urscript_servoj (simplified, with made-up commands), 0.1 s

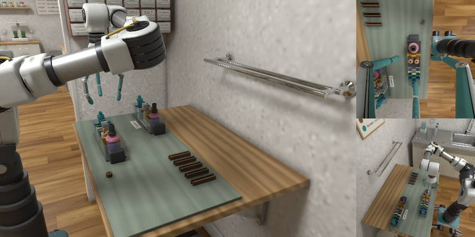R joints 111 23 -81 113 -72 98 122, 362 22 1024, 0 0 -100, -87 50 0, 100, tips 0 -56 199, 49 28 199, -49 28 200. Torso joints 270. Base. Camera 186 -972 1332, 41 83 -38, 90 -44 0
servoj([1.9324, 0.4045, -1.4064, 1.9670, -1.2539, 1.7191, 2.1275])
rq_move(110)
set_thumb([0.000, -0.056, 0.199])
set_index([0.049, 0.028, 0.199])
set_middle([-0.049, 0.028, 0.200])
set_torso([0.270])
set_base([0.000, 0.000, 0.0000])

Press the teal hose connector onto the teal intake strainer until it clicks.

halt
